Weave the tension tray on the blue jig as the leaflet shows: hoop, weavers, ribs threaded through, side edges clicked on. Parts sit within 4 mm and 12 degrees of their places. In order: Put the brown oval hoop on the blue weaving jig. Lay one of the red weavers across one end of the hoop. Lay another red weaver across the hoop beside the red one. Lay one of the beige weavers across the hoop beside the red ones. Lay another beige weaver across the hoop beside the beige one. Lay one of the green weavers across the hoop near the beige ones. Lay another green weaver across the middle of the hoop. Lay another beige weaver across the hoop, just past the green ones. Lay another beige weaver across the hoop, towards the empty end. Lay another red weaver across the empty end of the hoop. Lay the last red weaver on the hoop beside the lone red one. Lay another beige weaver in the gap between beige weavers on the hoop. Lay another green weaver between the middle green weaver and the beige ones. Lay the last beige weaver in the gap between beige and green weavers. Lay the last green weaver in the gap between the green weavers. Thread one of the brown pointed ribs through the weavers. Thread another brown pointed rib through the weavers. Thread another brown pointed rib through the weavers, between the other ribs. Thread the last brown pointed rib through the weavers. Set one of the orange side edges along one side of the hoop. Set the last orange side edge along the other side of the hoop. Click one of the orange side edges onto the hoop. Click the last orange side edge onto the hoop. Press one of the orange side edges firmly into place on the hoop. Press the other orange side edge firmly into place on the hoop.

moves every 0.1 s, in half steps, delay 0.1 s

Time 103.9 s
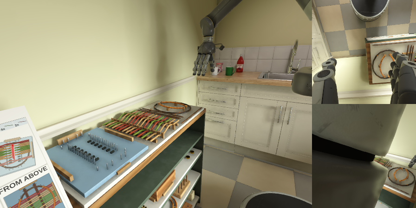C518 R580534526500600500431500427152t500408676i530590678m500590678r470590678e635418459

hold
B500500502
B500500508
B500500516
B500500525
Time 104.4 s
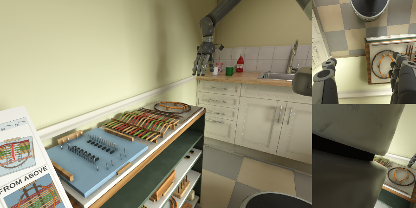C518 R579534524500600500432500426152t500408676i530590678m500590678r470590678e635418458

R499500498 B500500533
R499500498 B500500540
R499500498 B500500546
R499500498 B500500552
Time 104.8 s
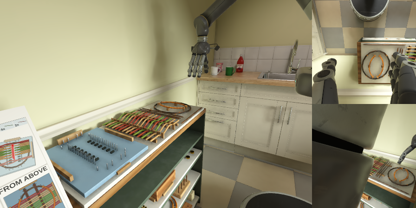C518 R567534512500600500441500419152t500408676i530590678m500590678r470590678e630418453

B500500559
B500500564
R499498498 B500500569
B500500573
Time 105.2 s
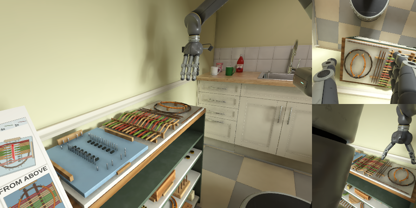C518 R550534488500600500457500410152t500408676i530590678m500590678r470590678e624418443

B500500576
B500500579
B500500581
B500500582
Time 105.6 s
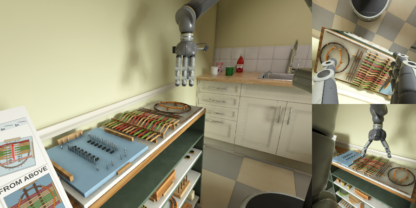C518 R535534453500600500479500402152t500408676i530590678m500590678r470590678e618418427

B500500581
B500500581
R500500500 B500500579
B500500577
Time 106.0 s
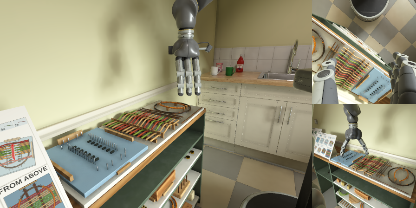C518 R529534414500600500504500400152t500408676i530590678m500590678r470590678e615418410

B500500574
B500500571
B500500566
B500500561
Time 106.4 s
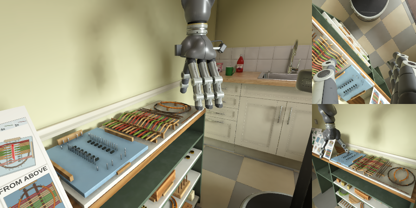C518 R532534379500600500527500404152t500408676i530590678m500590678r470590678e617418394

R501500503 B500500554
B500500548
B500500542
B500500535
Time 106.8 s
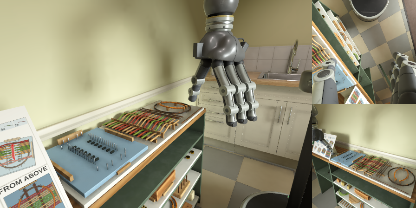C518 R539534355500600500542500409152t500408676i530590678m500590678r470590678e621418382

R499500502 B500500527
B500500519
B500500511
R499500502 B501500504
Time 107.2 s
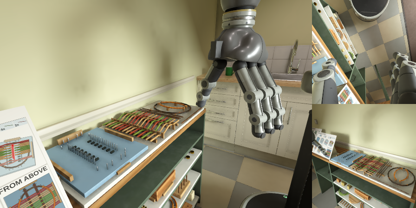C518 R544534344500600500549500413152t500408676i530590678m500590678r470590678e624418377

B507500500
B516500499
B527500500
B536500500
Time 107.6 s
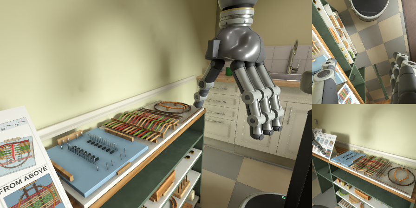C518 R540534342500600500549500413152t500408676i530590678m500590678r470590678e621418375

B545500500
B552500500
B558500500
B562500501
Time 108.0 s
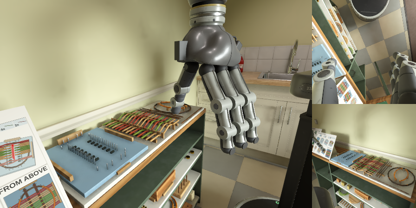C518 R521534331500600500549500413152t500408676i530590678m500590678r470590678e605418365

B565500501
B566500501
B566500500
B564500500
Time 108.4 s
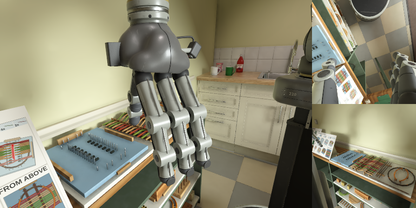C518 R496534317500600500549500413152t500408676i530590678m500590678r470590678e580418351

B561500501
B556500501
B550500500
B541500500
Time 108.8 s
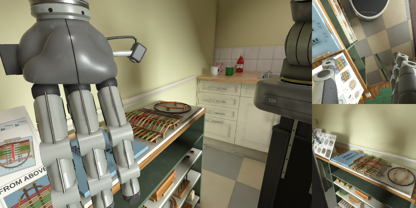C518 R473535304500600500549500413152t500408676i530590678m500590678r470590678e556418338

B533500500
B524500500
B513500500
B504500499
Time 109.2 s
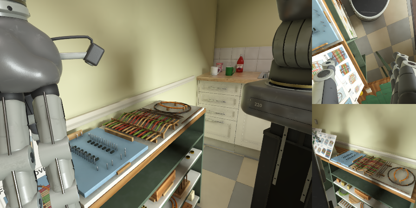C518 R462535297500600500549500413152t500408676i530590678m500590678r470590678e543418330

B500500491
B499500479
R498502503 B500500467
B500500456
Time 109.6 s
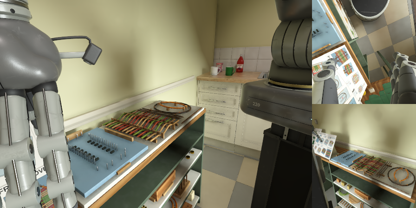C518 R459534303500600500546500411152t500408676i530590678m500590678r470590678e541418332

B500500446
R499498502 B500500439
B500500432
R499500502 B500500428
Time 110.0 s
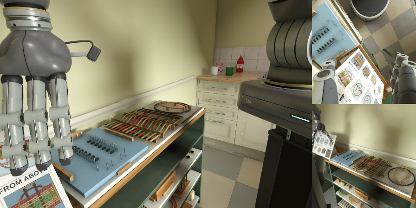C518 R451534329500600500530500405152t500408676i530590678m500590678r470590678e537418342

B500500425
B500500425
B500500426
B500500429
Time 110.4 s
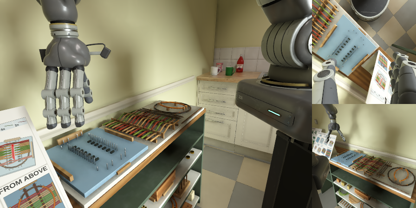C518 R447534365500600500507500400152t500408676i530590678m500590678r470590678e534418358

B500500434
B500500441
B500500450
R500500498 B500500460
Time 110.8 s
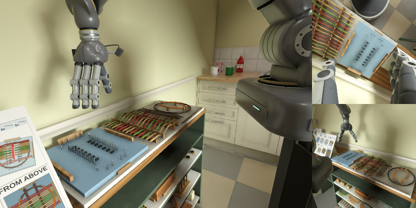C518 R450534396500600500487500401152t500408676i530590678m500590678r470590678e534418372

B500500472
R500500498 B500500484
R500500496
hold
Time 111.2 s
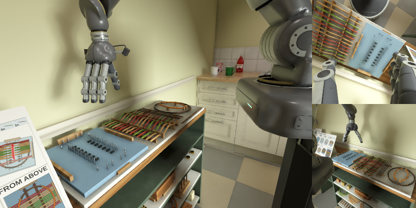C518 R453534407500600500480500402152t500408676i530590678m500590678r470590678e535418379

hold
hold
hold
E488499
E461496
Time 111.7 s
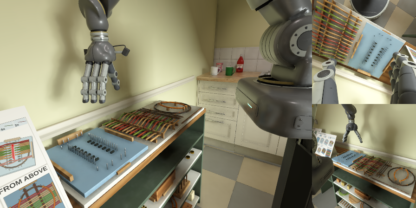C518 R453534406500600500480500402152t500408676i530590678m500590678r470590678e535418378

E428492
E404489
E398489
E413490
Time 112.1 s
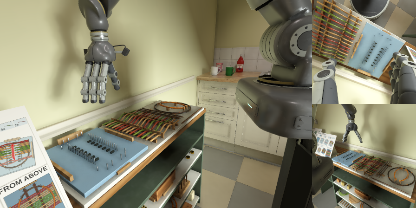C518 R453534406500600500480500402152t500408676i530590678m500590678r470590678e535418378

E444494
hold
hold
hold
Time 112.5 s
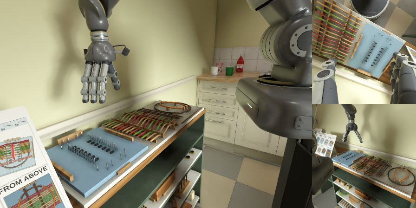C518 R453534406500600500480500402152t500408676i530590678m500590678r470590678e535418378

hold
hold
hold
R508504511t500504500i500496500m500496500r500496500
R517510524500502500500t500512500i500488500m500488500r500488500
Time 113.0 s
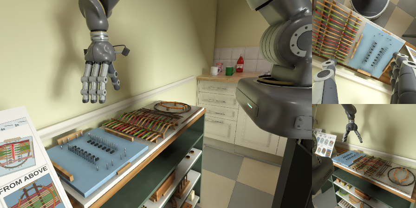C518 R453534406500600500480500402152t500408676i530590678m500590678r470590678e535418378

R528514542500506500500t500508503i500496501m500496501r500496501
R535518556500506500500t500500499i500500499m500500499r500500499
R545526569500506500500t500501499i500497499m500497499r500497499
R553530580500508500500t500501498i500497499m500497499r500497499
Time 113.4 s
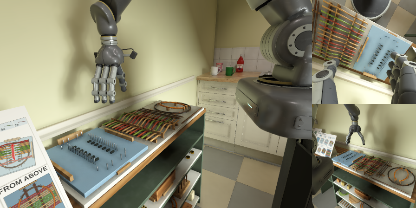C518 R460538417500600500477500403145t500415677i530584679m500584679r470584679e536417382

R556530585500510500500t500503499i500496500m500496500r500496500
R557530587500510500500t500503501
R556530585500510500500t500515504i500491502m500491502r500491502
R555530586500510500500t500501500i500499500m500499500r500499500
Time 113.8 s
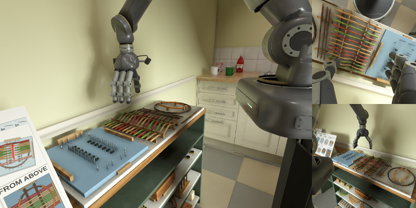C518 R472545436500600500470500405137t500418677i530579678m500579678r470579678e538418389

R556530585500508500500t500506501i500497501m500497501r500497501
R557530587500508500500t500495497i500503499m500503499r500503499
R557528587502510499500t500496498i500503499e501516539
R557526587503510500500m500503499r500503499e501518539
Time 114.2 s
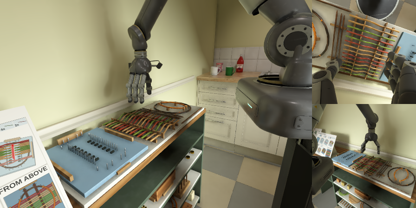C518 R485552455500600499463499407131t500422677i530576679m500576679r470576679e539421399

R555524586501510502500
R559522588500510500500
R559522588500508500500
R557522587502508499500
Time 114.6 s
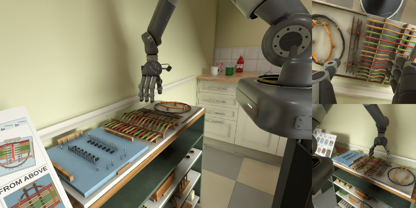C518 R497557474500600499456499410136t500419676i530579678m500578678r470578678e540425409

R557520587502510499500
R556520588501510502500
R557520590501510502500
R559520588502510499500e511538549
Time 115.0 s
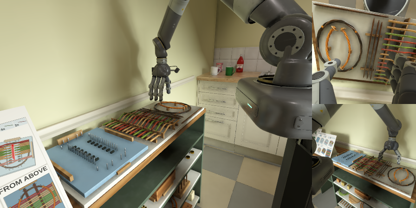C518 R508561491500600499451499413136t500419676i530579678m500578678r470578678e543432422

R555518584502508499500e511538546
R550520577501508502500e517540547
R543528563501508502500
R529538543
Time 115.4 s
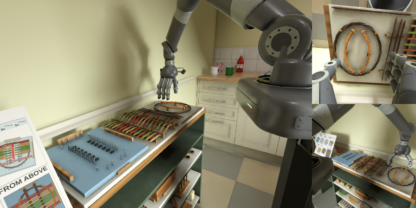C518 R521566510500600499445499416136t500419676i530579678m500578678r470578678e547441433

R512538521502502499500
R505532506
R500518500
hold
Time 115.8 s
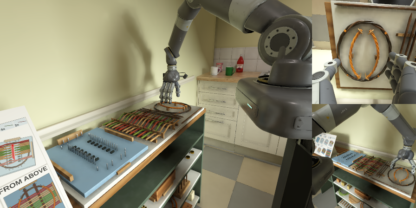C518 R525574516500600499443500418136t500419676i530579678m500578678r470578678e547448439

hold
R500498500
hold
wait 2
R500510500
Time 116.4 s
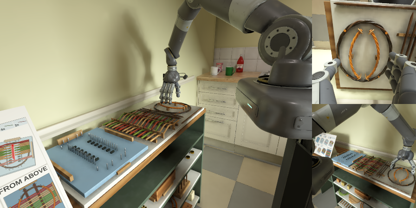C518 R525574516500600500443500418136t500419676i530579678m500578678r470578678e547448439

R498522501
R498534501
R498540501
R497540500501500502500
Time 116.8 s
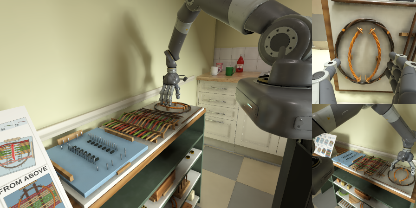C518 R525579516500600500443500418136t500419676i530579678m500578678r470578678e547451440

R497534500
R500528500
R500520500
R502510499
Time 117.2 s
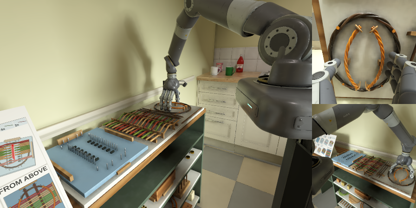C518 R524586516500600500443500418136t500419676i530579678m500578678r470578678e546455443

hold
hold
R500500500
Rt500497500i500503500m500503500r500503500
Rt500492500i500508500m500508500r500508500
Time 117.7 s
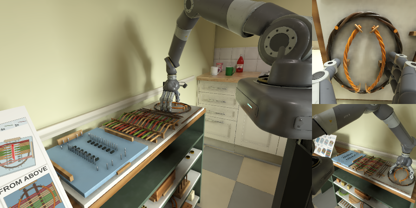C518 R524588516500600500443500418136t500419676i530579678m500579678r470579678e546456443

Ri500507500m500507500r500507500
hold
hold
Rt500497499
hold
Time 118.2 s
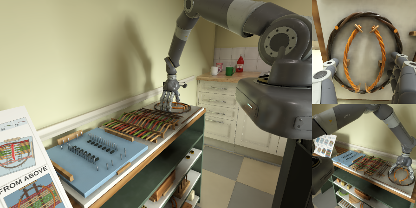C518 R524588516500600500443500418149t500414677i530585678m500586678r470585679e546456443

Rt500496498i500502499r500502499
Ri500503499r500503499
hold
Rt500495498
Rt500495499
R500498500i500504499r500504499
R500488500t500494498
R500476500
R500460500500502500500r500505498
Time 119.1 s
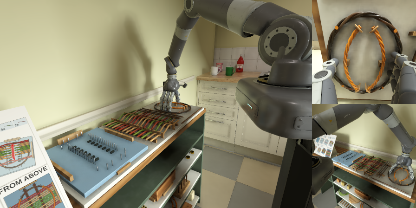C518 R524587516500600500443500418150t500414677i530585679m500586678r470585679e546455443

R499446498t500493497i500505498
R494438492
R486436480t500492497r500506498
R469452456i500506498e482458461
